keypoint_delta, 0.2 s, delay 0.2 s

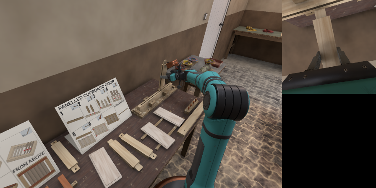R 196 563 1052, -72 34 60, -64 0 -77, 50. Base. Camera 774, 2 58 82, 100 -3 0

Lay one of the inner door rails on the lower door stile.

R500511501492499490507499508
